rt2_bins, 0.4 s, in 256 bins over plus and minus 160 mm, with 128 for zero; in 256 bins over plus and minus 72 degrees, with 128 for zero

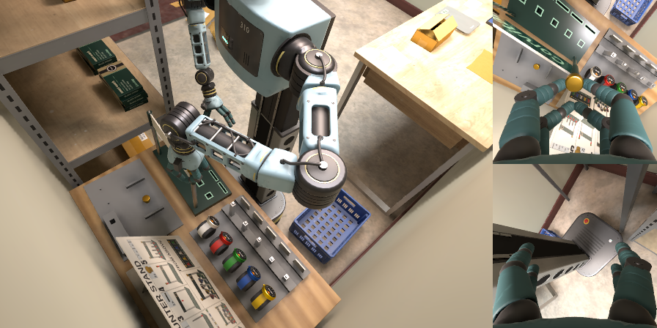R 64 -168 762, 5 61 -79, 63 -64 -45, 112, tips 19 -66 131, 19 66 131, -19 66 131, -19 -66 131. L 388 183 1133, 0 0 -100, -57 82 0, 19, tips 19 17 130, 19 -18 131, -19 -7 127, -19 6 127. Base. Camera 555 580 1880, -36 -39 -85, -82 57 9

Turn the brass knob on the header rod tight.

0 128 128 128 128 128 128 0 128 128 128 128 128 128 128 128 128 128 128 128 127 116 128 128 128 42 245 128 130 129 128 124 130 128 124 129 128 132 129 128 128 128
